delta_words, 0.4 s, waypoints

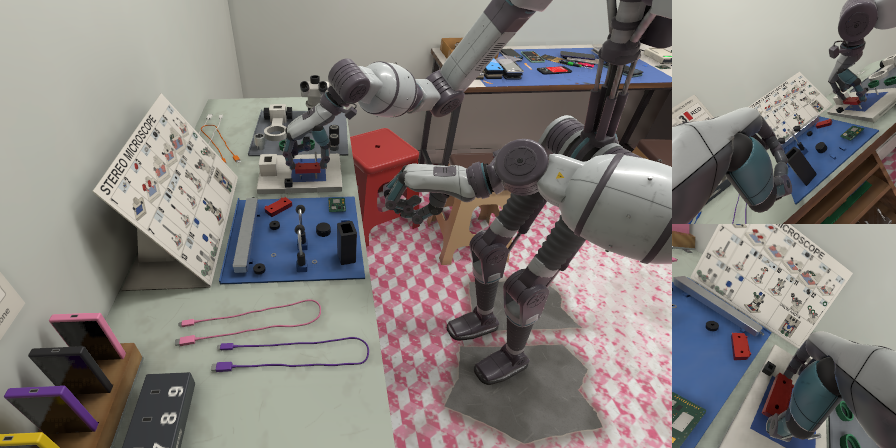R -87 608 969, -1 100 0, -100 -1 -5, 44, tips 21 11 153, 21 96 154, 9 55 79. L 125 532 646, -42 91 8, 89 42 -18, 0, tips 24 -48 133, 28 -65 136, 9 -55 85. Base. Camera 1478, 0 65 76, 100 1 0

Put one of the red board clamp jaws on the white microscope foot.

R right 1 down 20 near 1 tipaway 0 close 14t501516499i502487498m500499501 L right 0 tipaway 0t500499499i500502499m500500499 B500500500
